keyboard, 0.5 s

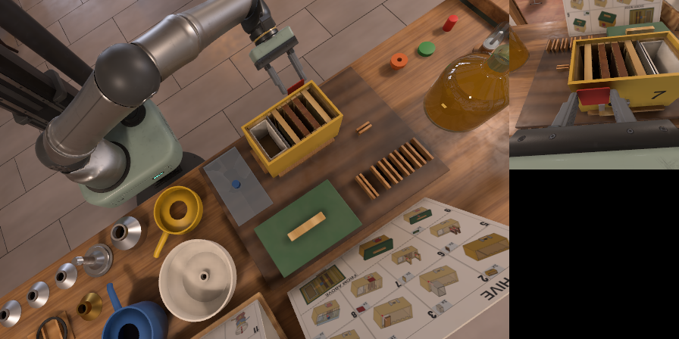R -8 642 412, 46 54 -70, -84 0 -54, 49. Base. Camera 768, -16 95 28, 99 16 0

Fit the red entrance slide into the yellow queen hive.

> x10 B 0 -37 0.0
